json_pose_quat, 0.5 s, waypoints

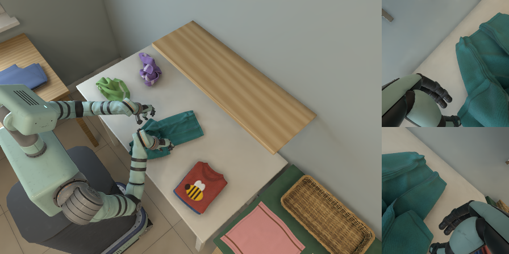R 468 -108 61, 0 0 -100, 91 -41 0, 25, tips 13 21 105, 17 58 105, 4 58 105. L 522 104 60, 0 0 -100, -100 -10 0, 24, tips 13 -21 104, 18 -58 105, 4 -58 105. Base. Camera 176 -643 1276, 34 39 -86, 76 -65 0
{"right": {"position": [0.468, -0.108, 0.061], "rotation": [0.001, 0.839, 0.545, 0.001], "gripper": 0.025, "thumb": [0.013, 0.021, 0.105], "index": [0.017, 0.058, 0.105], "middle": [0.004, 0.058, 0.105]}, "left": {"position": [0.522, 0.104, 0.060], "rotation": [0.001, -0.741, 0.672, -0.001], "gripper": 0.024, "thumb": [0.013, -0.021, 0.104], "index": [0.018, -0.058, 0.105], "middle": [0.004, -0.058, 0.105]}, "base": [0.000, 0.000, 0.000]}

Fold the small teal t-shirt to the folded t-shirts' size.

{"right": {"position": [0.472, -0.104, 0.018], "gripper": 0.024, "thumb": [0.013, 0.020, 0.104], "index": [0.017, 0.057, 0.105]}, "left": {"position": [0.518, 0.102, 0.019], "rotation": [0.000, -0.765, 0.644, 0.001], "index": [0.018, -0.057, 0.105]}}
